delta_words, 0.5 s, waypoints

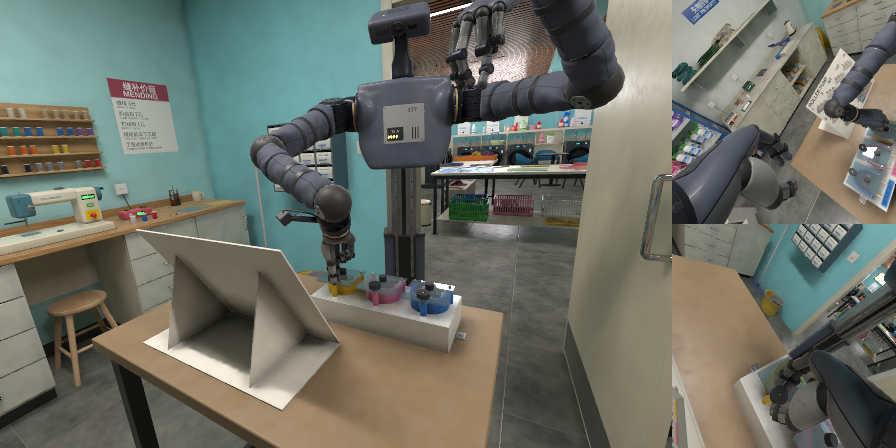R -26 301 691, 0 100 1, 2 -1 100, 23, tips 15 25 125, 24 64 126, 7 63 126, -9 40 66, -21 39 59. L 227 -87 534, 0 100 0, 87 0 50, 25, tips 15 -27 124, 24 -67 125, 6 -66 125, -10 -40 66, -21 -39 59. Base. Camera 415, -2 25 97, 100 7 0

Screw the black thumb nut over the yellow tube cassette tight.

R near 1 cw 14 close 19t503529490i498486495m499489495r499500495l500500496 L near 1t500500500i500500500m500500500r500500499l500500500 B500500500
